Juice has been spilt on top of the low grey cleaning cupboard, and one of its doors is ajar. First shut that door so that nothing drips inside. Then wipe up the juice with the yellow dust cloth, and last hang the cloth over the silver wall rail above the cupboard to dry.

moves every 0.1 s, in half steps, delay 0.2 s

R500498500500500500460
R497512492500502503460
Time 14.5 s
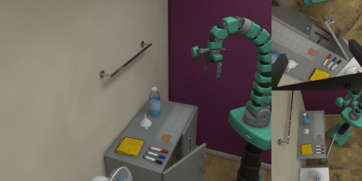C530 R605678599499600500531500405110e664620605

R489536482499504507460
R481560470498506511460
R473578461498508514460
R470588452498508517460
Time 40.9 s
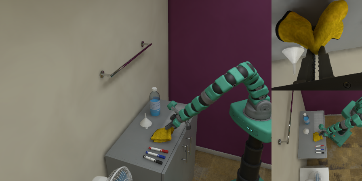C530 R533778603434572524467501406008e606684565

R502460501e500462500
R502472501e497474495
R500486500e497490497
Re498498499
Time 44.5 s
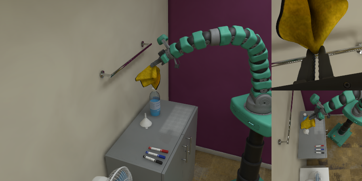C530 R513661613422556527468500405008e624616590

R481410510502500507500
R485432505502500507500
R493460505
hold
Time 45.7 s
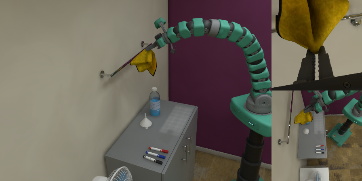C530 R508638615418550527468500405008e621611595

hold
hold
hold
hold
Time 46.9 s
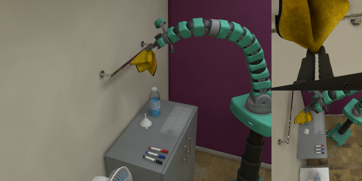C530 R507637615418550527468500405008e621611595

R420468539504498514500
R419472541505500515500
R418484539505500515500
R424496537505498515500
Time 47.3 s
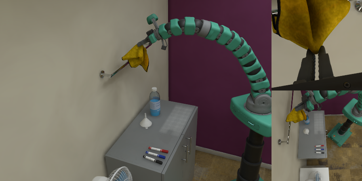C530 R493631623415545528469500405008e609616602

R433504534504498514500
R448524526502500507500
R463548518498500499500
R481556513498500493500
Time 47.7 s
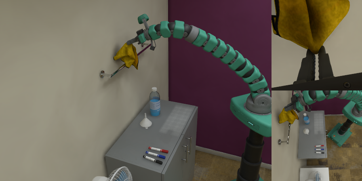C530 R478631630412538529469500405008e593628609

R493558508498500490500
R499556502497500492500
R504548498498500493500
R508542499498500493500
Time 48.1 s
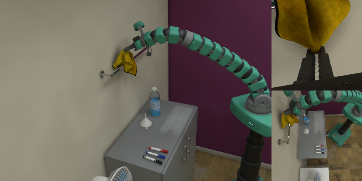C530 R473644632414542528469500405008e587634612

R507536498
R507528498
R508528499498500496500
R504514501
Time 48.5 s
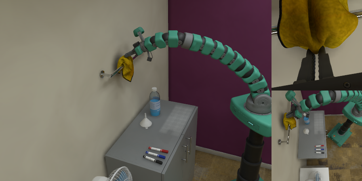C530 R474653632415545528469500405008e589634611

hold
R501500498
hold
R500500500
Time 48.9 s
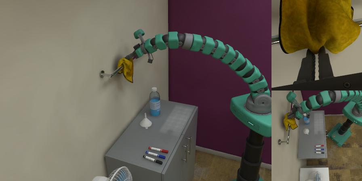C530 R475656632416547527469500405008e590634610

hold
hold
hold
hold
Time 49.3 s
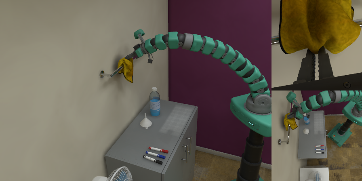C530 R475656631416547527469500405008e589634610

hold
hold
hold
hold
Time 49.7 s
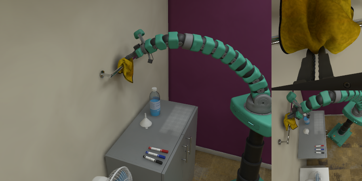C530 R475656631416547527469500405008e589634610

hold
R502500501500500500540
R502500501500500500540
R500500500500500500540
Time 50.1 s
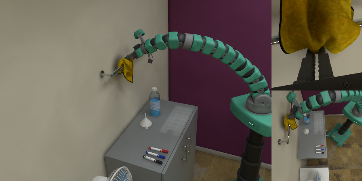C530 R475656631416547527469500405008e589634610

R500500500500500500540
R500498500500500500520
hold
hold
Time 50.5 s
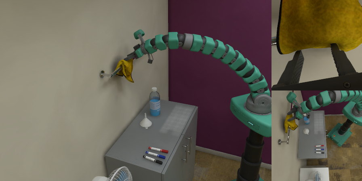C530 R475656631416546527469500405059e590634610

hold
hold
R506490500
R512478495
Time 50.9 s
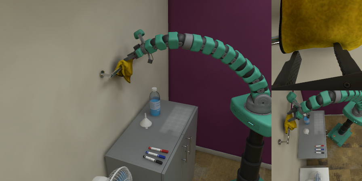C530 R474656631416546527469500405059e590634610

R529468488
R545466479500500497500
R569472467500500494500
R586480456500500494500
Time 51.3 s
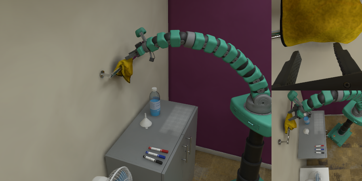C530 R478652630416546527469500405059e592631609

R599492451498500493500
R600494452498500490500
R584494459498500490500
R563494468
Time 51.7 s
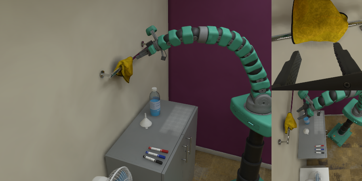C530 R497649621417549527469500405059e609619601

R537500482498502493500
R516496490
hold
hold
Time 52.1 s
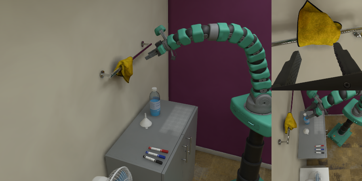C530 R508649615419552527469500405059e621614594

hold
hold
hold
hold
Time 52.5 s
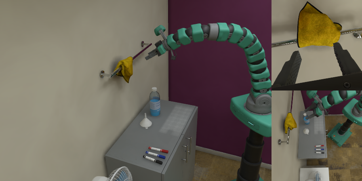C530 R508649615420553527469500405059e621613594

hold
hold
hold
hold
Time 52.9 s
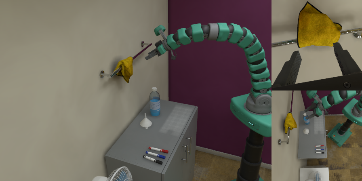C530 R508649615420553527469500405059e621613594

hold
hold
hold
hold
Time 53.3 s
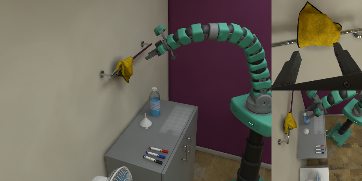C530 R508649615420553527469500405059e621613594

hold
hold
hold
